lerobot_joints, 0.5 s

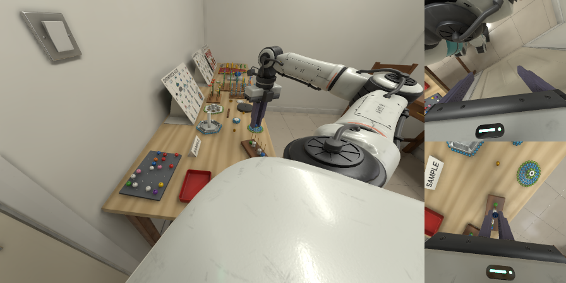R joints 80 114 -73 95 -85 98 24, 220 -640 141, 0 0 -100, -66 -75 0, 16. L joints 21 116 29 137 -35 101 -126, 195 285 290, 0 0 -100, 0 100 0, 128. Torso joints 290. Base. Head -60 39. Camera 113 -74 489, 39 -67 -63, -87 -50 0
{"right_j1.pos": 79.7, "right_j2.pos": 114.2, "right_j3.pos": -72.8, "right_j4.pos": 95.5, "right_j5.pos": -84.8, "right_j6.pos": 97.5, "right_j7.pos": 23.6, "right_grip.pos": 13, "left_j1.pos": 20.5, "left_j2.pos": 116.2, "left_j3.pos": 28.7, "left_j4.pos": 136.7, "left_j5.pos": -35.4, "left_j6.pos": 100.8, "left_j7.pos": -125.6, "left_grip.pos": 100, "t1.pos": 289.5, "forward.pos": 0.0, "left.pos": 0.0, "turn_left.pos": 0.0, "pan.pos": -59.9, "tilt.pos": 39.4}

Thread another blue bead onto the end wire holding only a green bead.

{"right_j1.pos": 78.8, "right_j2.pos": 113.8, "right_j3.pos": -76.1, "right_j4.pos": 95.1, "right_j5.pos": -84.9, "right_j6.pos": 93.3, "right_j7.pos": 23.4, "right_grip.pos": 11, "left_j1.pos": 20.5, "left_j2.pos": 116.2, "left_j3.pos": 28.7, "left_j4.pos": 136.6, "left_j5.pos": -35.3, "left_j6.pos": 100.8, "left_j7.pos": -125.7, "left_grip.pos": 100, "t1.pos": 289.5, "forward.pos": 0.0, "left.pos": -0.1, "turn_left.pos": 0.0, "pan.pos": -59.9, "tilt.pos": 39.4}
